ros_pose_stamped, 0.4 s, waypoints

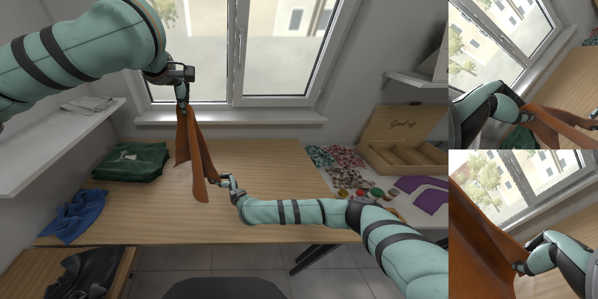R 469 41 1042, 34 91 -21, 94 -35 0, 1, tips 14 29 105, 19 42 105, 2 41 106. L 467 107 1351, 9 -1 -100, -99 12 -9, 0, tips 12 -29 106, 15 -40 105, 6 -39 106. Base. Head 0 40. Camera 86 1 1534, 75 0 -66, 0 -100 0
right_pose: {position: {x: 0.4691, y: 0.0410, z: 1.0415}, orientation: {x: -0.639, y: -0.444, z: -0.517, w: 0.356}}
right_gripper: {position: 0.0005}
right_thumb: {thumb_x: 0.0136, thumb_y: 0.0287, thumb_z: 0.1052}
right_index: {index_x: 0.0190, index_y: 0.0422, index_z: 0.1055}
right_middle: {middle_x: 0.0019, middle_y: 0.0415, middle_z: 0.1062}
left_pose: {position: {x: 0.4667, y: 0.1070, z: 1.3509}, orientation: {x: -0.661, y: 0.749, z: -0.035, w: 0.028}}
left_gripper: {position: 0.0000}
left_thumb: {thumb_x: 0.0121, thumb_y: -0.0289, thumb_z: 0.1061}
left_index: {index_x: 0.0148, index_y: -0.0405, index_z: 0.1047}
left_middle: {middle_x: 0.0062, middle_y: -0.0387, middle_z: 0.1059}
base: {forward: 0.0000, left: 0.0000, turn_left: 0.000}
head: {pan: 0.002, tilt: 0.700}

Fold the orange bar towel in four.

right_pose: {position: {x: 0.4637, y: 0.0146, z: 1.0439}, orientation: {x: -0.603, y: -0.500, z: -0.481, w: 0.394}}
right_gripper: {position: 0.0000}
right_thumb: {thumb_x: 0.0149, thumb_y: 0.0510, thumb_z: 0.0965}
right_index: {index_x: 0.0157, index_y: 0.0276, index_z: 0.0986}
right_middle: {middle_x: 0.0037, middle_y: 0.0338, middle_z: 0.1019}
left_pose: {position: {x: 0.4609, y: 0.1158, z: 1.3421}, orientation: {x: -0.661, y: 0.749, z: -0.028, w: 0.027}}
left_thumb: {thumb_x: 0.0143, thumb_y: -0.0548, thumb_z: 0.0960}
left_index: {index_x: 0.0167, index_y: -0.0286, index_z: 0.0992}
left_middle: {middle_x: 0.0038, middle_y: -0.0313, middle_z: 0.1012}
base: {forward: 0.0002, left: -0.0001, turn_left: 0.000}
